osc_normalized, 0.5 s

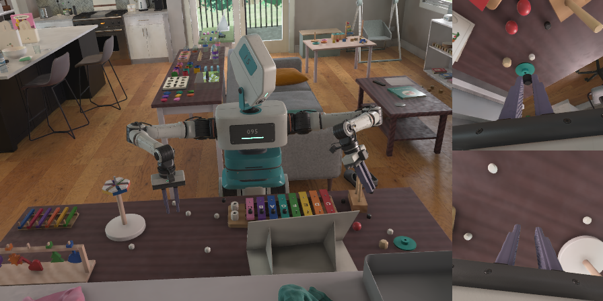R 440 -349 889, 0 0 -100, 19 -98 0, 29. L 434 451 937, 31 40 -86, -80 61 -1, 17. Base. Camera 1806 -52 1830, -89 -4 -45, -1 100 -7

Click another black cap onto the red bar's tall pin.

[0.000, 0.000, 0.000, 0.000, 0.000, 0.000, 0.55, -0.227, -0.678, -0.007, 0.000, 0.003, 0.140, 0.99, 0.000, 0.000, 0.000]
